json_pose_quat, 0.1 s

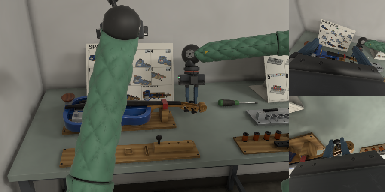R 882 -73 918, -35 16 -92, -41 -91 0, 22. L 806 291 1282, 85 -39 -36, -40 -92 6, 110. Base. Camera 76 621 1503, 77 -43 -47, -48 -88 1
{"right": {"position": [0.882, -0.073, 0.918], "rotation": [0.043, -0.959, 0.206, 0.192], "gripper": 0.022}, "left": {"position": [0.806, 0.291, 1.282], "rotation": [0.140, 0.810, -0.151, 0.549], "gripper": 0.110}, "base": [0.000, 0.000, 0.000]}

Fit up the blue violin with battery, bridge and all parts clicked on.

{"right": {"position": [0.874, -0.070, 0.917], "rotation": [0.042, -0.958, 0.205, 0.195], "gripper": 0.000}, "left": {"position": [0.806, 0.291, 1.283]}}
